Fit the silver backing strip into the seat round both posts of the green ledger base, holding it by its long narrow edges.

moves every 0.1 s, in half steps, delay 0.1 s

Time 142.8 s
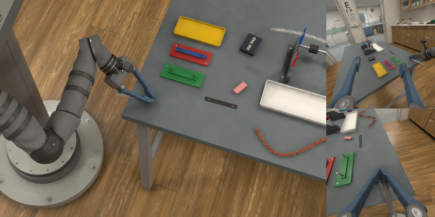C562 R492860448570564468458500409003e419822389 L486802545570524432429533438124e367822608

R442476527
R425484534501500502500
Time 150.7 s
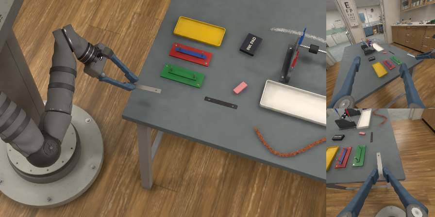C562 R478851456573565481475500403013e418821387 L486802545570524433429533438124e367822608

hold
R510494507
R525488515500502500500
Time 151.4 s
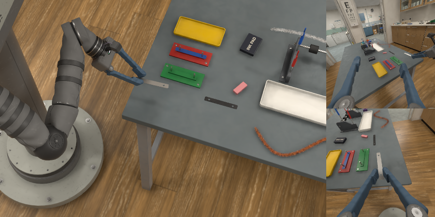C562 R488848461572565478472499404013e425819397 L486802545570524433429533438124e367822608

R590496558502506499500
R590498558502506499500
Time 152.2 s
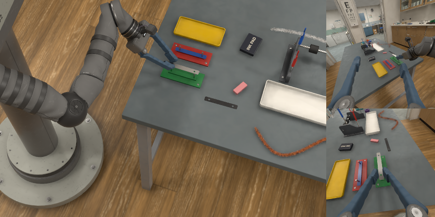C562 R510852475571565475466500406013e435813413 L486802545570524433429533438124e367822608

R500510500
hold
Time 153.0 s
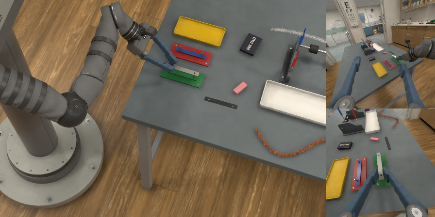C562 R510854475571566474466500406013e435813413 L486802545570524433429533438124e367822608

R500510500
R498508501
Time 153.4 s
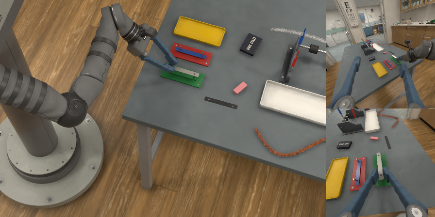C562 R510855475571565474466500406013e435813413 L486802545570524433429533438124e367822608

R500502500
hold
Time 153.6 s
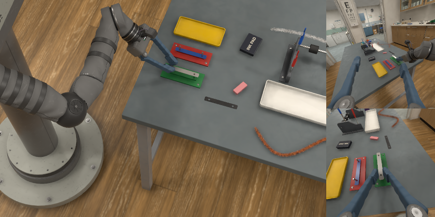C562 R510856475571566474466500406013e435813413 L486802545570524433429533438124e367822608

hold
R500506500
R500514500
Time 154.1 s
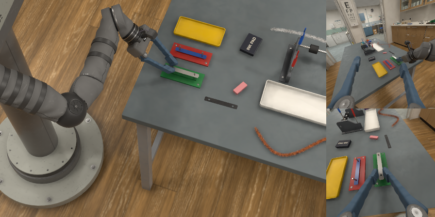C562 R510858475571566474466500406013e435814413 L486802545570524433429533438124e367822608

R500520500e502498499
R498514501
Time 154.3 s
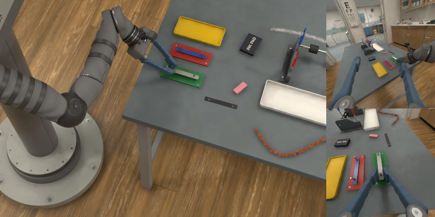C562 R510860475571565474466500406013e435814413 L486802545570524433429533438124e367822608

hold
hold
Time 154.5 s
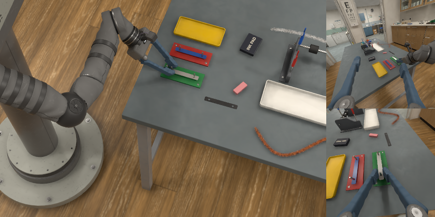C562 R510860475571565474466500406013e435814413 L486802545570524433429533438124e367822608

R500504500501500502518
hold
hold
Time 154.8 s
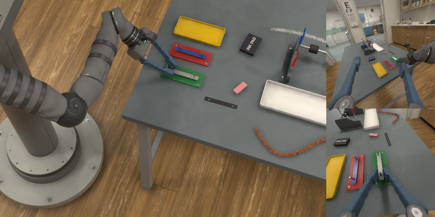C562 R510860475571566474466500406013e435814413 L486802545570524433429533438124e367822608

R500504500500500500500
hold
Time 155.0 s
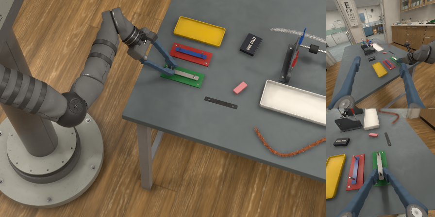C562 R510860475571566475466500406031e435814413 L486802545570524433429533438124e367822608

hold
hold
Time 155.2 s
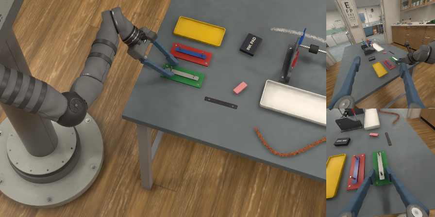C562 R510860475571565474466500406031e435814414 L486802545570524433429533438124e367822608

R498496496
R495486498
R490466502
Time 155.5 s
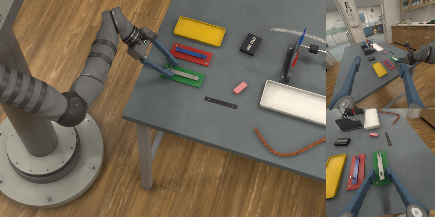C562 R509860475571566474466500406032e435814413 L486802545570524433429533438124e367822608

R484448507500500500540
R476436509500500500540
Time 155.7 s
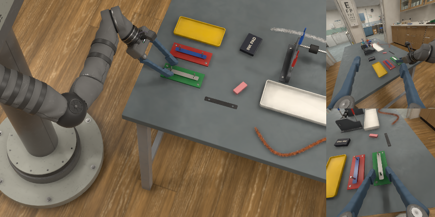C562 R508855476571566474466500406032e435814413 L486802545570524432429533438124e367822608

R464430512500500500540
R451428518500500500540
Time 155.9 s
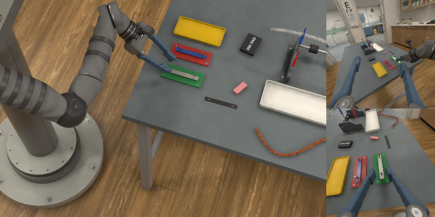C562 R506851476571566475466500406043e434814414 L486802545570524432429533438124e367822608

R441428520500502500540
R439434521497502499540
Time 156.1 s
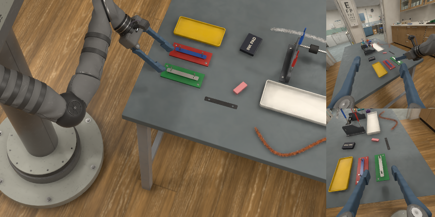C562 R500842478571566475466501406090e433817416 L486802545570524432429533438124e367822608

R445442519497502499534
R458458515
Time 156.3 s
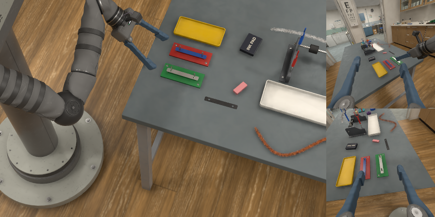C562 R496838480571566475466500406120e430821420 L486802545570524432429533438124e367822608

R474472510
R487486506
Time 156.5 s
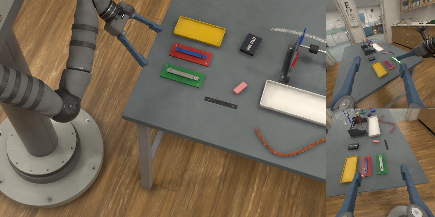C562 R492834481571566475466500406124e427824424 L486802545570524432429533438124e367822608

hold
R498500501500500500500
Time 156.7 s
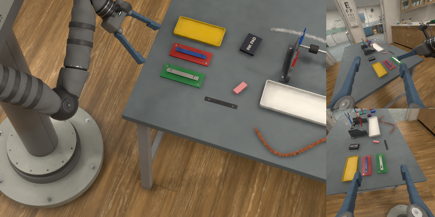C562 R491833482571566474466500406124e426825425 L486802545570524432429533438124e367822608

hold
hold
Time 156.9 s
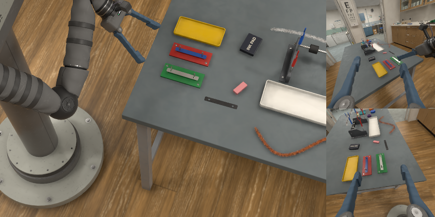C562 R491833482571566474466500406124e426825425 L486802545570524433429533438124e367822608

hold
hold
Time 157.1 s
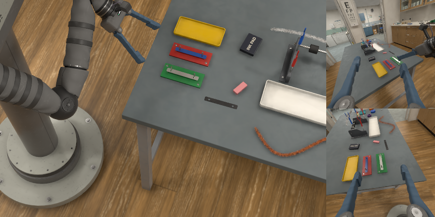C562 R491833482571566474466500406124e426825425 L486802545570524433429533438124e367822608

hold
hold
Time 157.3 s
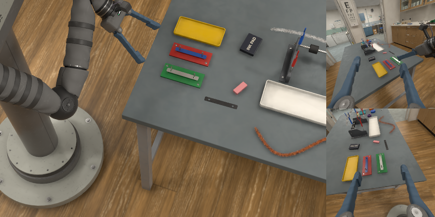C562 R491833482571566474466500406124e426825425 L486802545570524433429533438124e367822608

hold
hold
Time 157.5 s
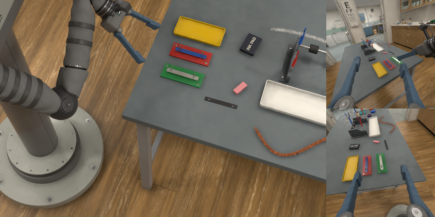C562 R491833482571566474466500406124e426825425 L486802545570524433429533438124e367822608

hold
hold
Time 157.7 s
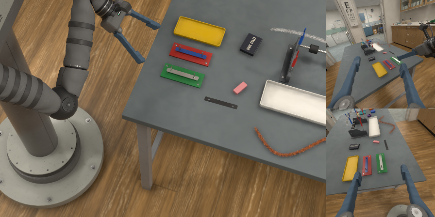C562 R491833482571566474466500406124e426825425 L486802545570524433429533438124e367822608

done
